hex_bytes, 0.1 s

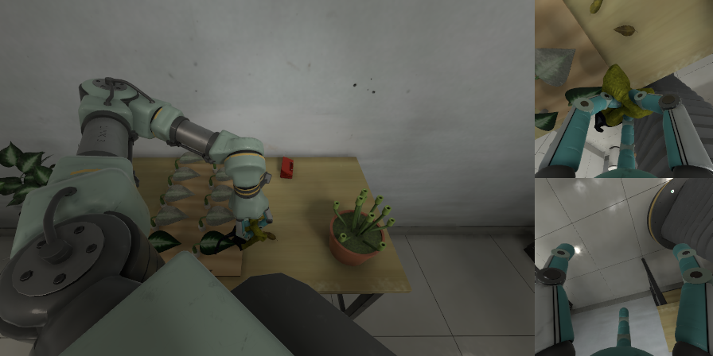R 476 503 -182, 0 100 0, -65 0 76, 142, tips 0 -82 147, 71 41 147, -71 41 147. L -45 534 322, 0 100 -7, 100 0 0, 10, tips 0 15 144, 4 -8 141, -15 0 143. Base. Head 40 46. Camera 703, 0 72 69, 100 0 0

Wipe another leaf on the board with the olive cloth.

80080080080080080000080080080080080080080080080081F76B724800800800C45800800800800800800800800800800800800800800
